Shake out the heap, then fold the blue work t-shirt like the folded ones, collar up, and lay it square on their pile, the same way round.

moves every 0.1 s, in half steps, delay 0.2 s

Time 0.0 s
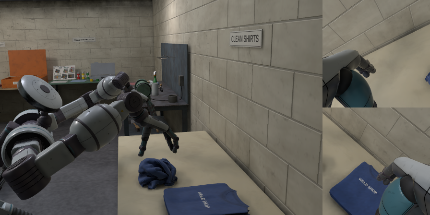C512 R497610559501600500594499535119t521486652i530630654m506630655e391603484 L469612721500600500406500466119t522514652i530370654m506370654e372600792

hold
L502502499500502500500t500497501i500503501m500504500
L503502498500504500500t500493501i500507501m500507500
L506506498500506500500t500490501i500510501m500510500
L509508496500508500500t500489500i500511500m500511500
L514512496500512500500t500490500i500510500m500511500
L519514492500516500500t500490500i500510500m500511500
L523518492500522500500t500489500i500510500m500511500
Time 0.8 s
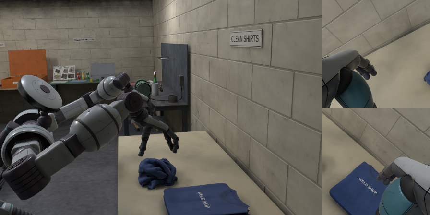C512 R497610559501600500594499535119t521486652i530630654m506630655e391603484 L471613720500600500405500470099t522502653i530383655m506382654e373601792

L527520489500526500500t500494500i500509500m500505500
L530524487499528498500t500495500i500504500m500505500
L533526485499532498500t499500500i500499500m499500500
L538528484499534498500t500491500i500504500m500504500e513522494
L538530484499536498500t500499500i500501500m500502500
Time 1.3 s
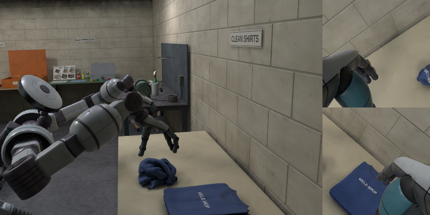C512 R497610559501600500594499535119t521486652i530630654m506630655e391603484 L477618718500600500400500491076t522491653i530395655m506394654e375607791

L538530484499534498500t500497500
L536530486500534500500t501486499i500509499m500506499
L538528484500536500500t499500500i500500499m500501500
L538530484497536499500t500502500i500499500
L538530484497534499500
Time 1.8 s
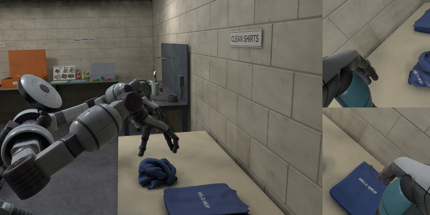C512 R497610559501600500594499535119t521486652i530630654m506630655e391603484 L486625714500600501402500522061t522481653i530401654m506398654e380613788

L538530484499534498500
L538528484499534498500e527518479
L536530486500536500500t500501500
L536530486500536500500
L537528483500534500500
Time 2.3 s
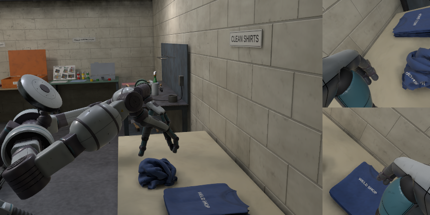C512 R497611559501600500594499535119t521486652i530630654m506630655e392603484 L497633709500600500416500554070t521487653i530397655m506397654e387619783

L537530483499534498500
L537530483499534498500
L538532484500534500500
L538528484500534500500
L537528483500536500500
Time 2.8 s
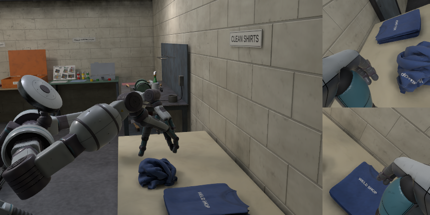C512 R497610559501600500594499535119t521486652i530630654m506630655e391603484 L506641705500600500436500577070t521487653i530397655m506397654e397624773

L537530483500536500500e541504446
L535528484502532499500e541498446
L532524486502530499500e537496447
L528522488502526499500
L525518491500522500500
